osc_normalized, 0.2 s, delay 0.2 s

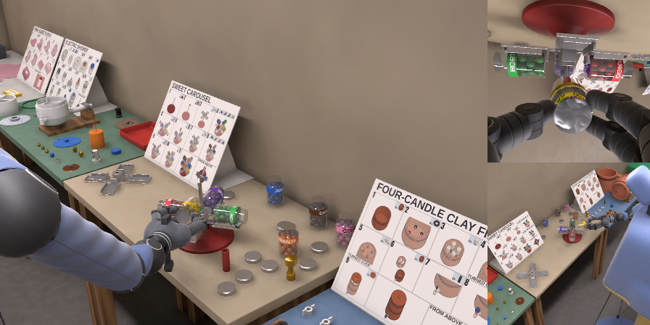R 616 -355 140, 71 68 -18, -69 73 1, 30, tips 0 -24 176, 15 27 179, -15 28 178. Base. Camera -5 -1582 899, 50 76 -41, 82 -57 -5

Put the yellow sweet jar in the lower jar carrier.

[-0.003, -0.001, -0.013, 0.000, 0.000, 0.000, 0.81, 0.000, 0.000, 0.000, 0.000, 0.000, 0.000, 0.000, 0.000, 0.000, 0.000, 0.000, 0.000]
